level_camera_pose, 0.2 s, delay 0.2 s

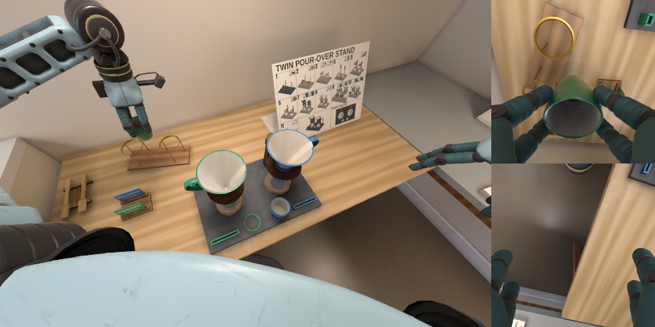R 433 320 158, 0 100 0, -63 0 77, 112, tips 19 -66 131, 19 66 132, -19 66 132, -19 -66 131. L -293 337 342, -16 98 -8, 46 0 -89, 37, tips 19 26 130, 19 -27 131, -19 -28 131, -19 29 131. Base. Head 12 57. Camera 1341, 0 84 54, 100 0 0
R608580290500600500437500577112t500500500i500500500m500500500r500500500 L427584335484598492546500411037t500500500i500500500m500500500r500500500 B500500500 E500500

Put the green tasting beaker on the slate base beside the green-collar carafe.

R608580290500600500437500577111i500499500m500499500 L453569338484599496526500403022t500494499i500511497m500512497r500488497
